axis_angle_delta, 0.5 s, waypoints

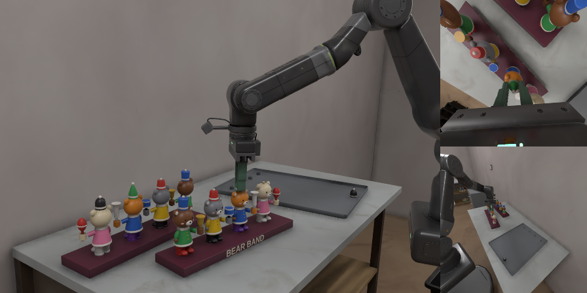R 585 230 147, 0 0 -100, 50 -87 0, 21. Base. Camera 254 1192 458, 37 -91 -21, -93 -38 2

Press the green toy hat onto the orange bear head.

position: 0.0 0.0 0.0; rotation: 0.00 0.00 1.00 38.0; gripper: 1.7
base: 0.0 0.0 0.0
